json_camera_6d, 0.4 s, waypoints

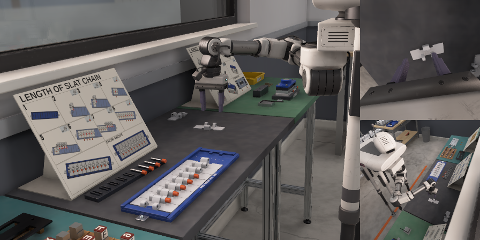R 118 -44 1551, 5 96 27, -89 -8 44, 57. Base. Camera 477, -5 -96 -28
{"arm": {"position": [0.118, -0.044, 1.551], "rotation": [-0.447, 0.264, -0.855, -0.893, -0.083, 0.442], "gripper": 0.057}, "base": [0.000, 0.000, 0.000]}

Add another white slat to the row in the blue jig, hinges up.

{"arm": {"position": [0.118, -0.045, 1.550], "rotation": [-0.447, 0.265, -0.855, -0.893, -0.083, 0.441], "gripper": 0.057}, "base": [0.013, -0.039, 0.000]}
